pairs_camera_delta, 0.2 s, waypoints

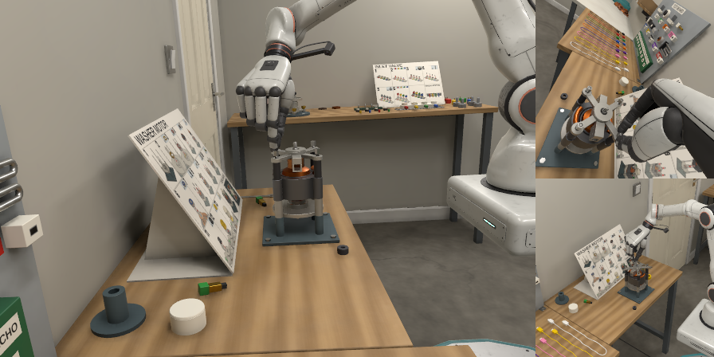R 16 -81 926, 1 97 23, -36 21 -91, 0, tips 17 53 176, 23 77 178, 9 62 93, -14 58 82, -30 58 74. Base. Camera 1165, -6 -96 -27

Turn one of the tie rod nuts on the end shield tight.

position x=-1 y=+0 z=+1 rotation rx=+0.0 ry=+2.7 rz=+0.5 thumb thumb_x=+9 thumb_y=+27 thumb_z=-9 index index_x=+5 index_y=-28 index_z=-12 middle middle_x=+0 middle_y=+1 middle_z=-3 ring ring_x=-1 ring_y=+2 ring_z=-3 little little_x=+0 little_y=+1 little_z=-2 | base forward=+0 left=+0 turn_left=+0.0
